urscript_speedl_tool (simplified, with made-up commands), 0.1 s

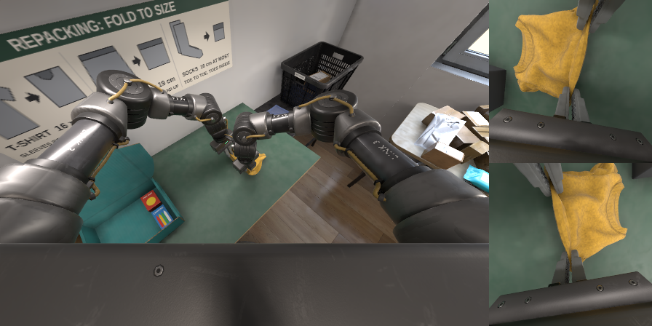R 8 647 388, 2 98 20, 70 -15 69, 6. L -74 647 469, 19 98 2, -70 15 -69, 7. Base. Head 0 57. Camera 714, 0 84 54, 100 0 0

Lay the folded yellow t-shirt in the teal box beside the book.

right: speedl(in_tool([0.014, 0.054, -0.100, -0.11, -0.05, -0.06]), a=5)
right: rq_move(239)
left: speedl(in_tool([0.030, -0.044, -0.108, 0.11, -0.04, 0.01]), a=5)
left: rq_move(240)
set_base([0.000, 0.000, 0.00])
set_head([0.00, 0.00])
